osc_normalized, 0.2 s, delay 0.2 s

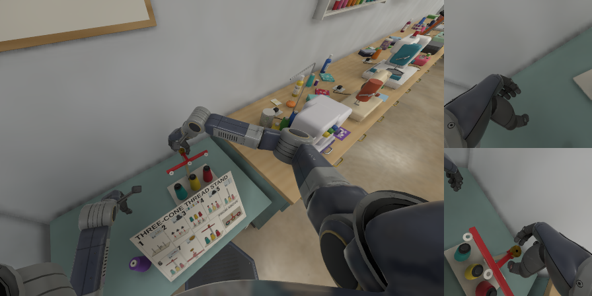R 540 101 296, 0 0 -100, 58 81 0, 44, tips 15 17 124, 23 76 125, 6 76 125, -10 41 66, -21 39 60. L 369 351 188, 0 0 -100, -82 -57 0, 50, tips 15 -15 124, 21 -79 126, 4 -79 125, -12 -80 122, -27 -82 109. Base. Camera 108 -11 823, 61 -10 -78, -16 -99 0

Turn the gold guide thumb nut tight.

[0.000, 0.000, 0.000, 0.000, 0.000, 0.000, 0.39, 0.001, 0.015, 0.000, 0.000, -0.028, 0.000, 0.000, -0.022, 0.000, 0.000, 0.000, 0.000, 0.000, 0.000, 0.000, 0.000, 0.000, 0.000, 0.000, 0.000, 0.000, -0.04, 0.000, 0.000, 0.000, 0.000, 0.000, 0.000, 0.000, 0.000, 0.000, 0.000, 0.000, 0.000, 0.000, 0.000, 0.000, 0.000, 0.000, 0.000]
